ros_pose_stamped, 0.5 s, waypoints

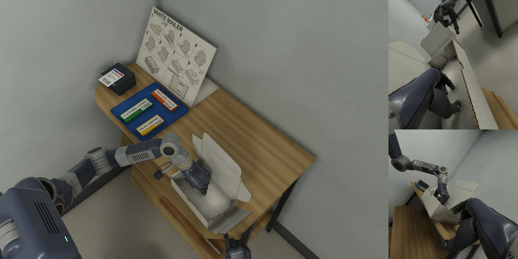R 452 -217 900, 38 63 -68, 37 57 73, 49, tips 15 2 125, 15 89 125, 7 43 74, -10 40 66, -21 39 59. L 539 14 867, 14 0 -99, -10 100 -1, 17, tips 15 -25 123, 15 -71 124, 7 -43 72, -9 -40 65, -21 -39 59. Base. Camera 138 -393 2019, 41 43 -80, 73 -68 0
right_pose: {position: {x: 0.4525, y: -0.2169, z: 0.8997}, orientation: {x: 0.253, y: 0.880, z: 0.388, w: 0.103}}
right_gripper: {position: 0.0485}
right_thumb: {thumb_x: 0.0147, thumb_y: 0.0024, thumb_z: 0.1247}
right_index: {index_x: 0.0147, index_y: 0.0886, index_z: 0.1253}
right_middle: {middle_x: 0.0066, middle_y: 0.0433, middle_z: 0.0739}
right_ring: {ring_x: -0.0101, ring_y: 0.0404, ring_z: 0.0658}
right_little: {little_x: -0.0212, little_y: 0.0395, little_z: 0.0595}
left_pose: {position: {x: 0.5387, y: 0.0139, z: 0.8666}, orientation: {x: -0.049, y: 0.996, z: -0.002, w: 0.072}}
left_gripper: {position: 0.0170}
left_thumb: {thumb_x: 0.0149, thumb_y: -0.0252, thumb_z: 0.1226}
left_index: {index_x: 0.0146, index_y: -0.0713, index_z: 0.1243}
left_middle: {middle_x: 0.0065, middle_y: -0.0432, middle_z: 0.0725}
left_ring: {ring_x: -0.0095, ring_y: -0.0400, ring_z: 0.0652}
left_little: {little_x: -0.0209, little_y: -0.0388, little_z: 0.0589}
base: {forward: 0.0000, left: 0.0000, turn_left: 0.000}

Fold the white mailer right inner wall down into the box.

right_pose: {position: {x: 0.4643, y: -0.1951, z: 0.9195}, orientation: {x: 0.208, y: 0.910, z: 0.350, w: 0.074}}
right_gripper: {position: 0.0223}
right_thumb: {thumb_x: 0.0147, thumb_y: 0.0214, thumb_z: 0.1247}
right_index: {index_x: 0.0147, index_y: 0.0717, index_z: 0.1252}
right_middle: {middle_x: 0.0066, middle_y: 0.0435, middle_z: 0.0737}
right_ring: {ring_x: -0.0101, ring_y: 0.0403, ring_z: 0.0659}
right_little: {little_x: -0.0209, little_y: 0.0395, little_z: 0.0595}
left_pose: {position: {x: 0.5391, y: 0.0165, z: 0.8521}, orientation: {x: -0.048, y: 0.997, z: 0.006, w: 0.066}}
left_gripper: {position: 0.0234}
left_thumb: {thumb_x: 0.0152, thumb_y: -0.0202, thumb_z: 0.1239}
left_index: {index_x: 0.0147, index_y: -0.0737, index_z: 0.1251}
left_middle: {middle_x: 0.0065, middle_y: -0.0433, middle_z: 0.0724}
left_ring: {ring_x: -0.0095, ring_y: -0.0401, ring_z: 0.0654}
left_little: {little_x: -0.0206, little_y: -0.0388, little_z: 0.0589}
base: {forward: -0.0001, left: -0.0001, turn_left: 0.000}
